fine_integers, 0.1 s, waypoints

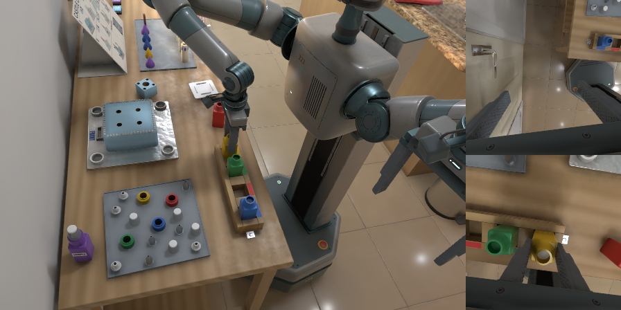R 365 -26 936, 0 0 -100, -22 -97 0, 43. L 348 523 1304, 0 0 -100, 0 -100 0, 128. Base. Camera 768 632 1767, -35 -55 -75, -89 45 9
36523,-2623,93563,-31202,3526,-9,4318,34781,52304,130436,31399,20,-23,12800,0,0,0

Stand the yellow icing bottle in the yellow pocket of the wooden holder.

36521,-2551,92584,-31169,3576,-7,3894,34811,52293,130430,31405,19,-6,12800,26,49,0
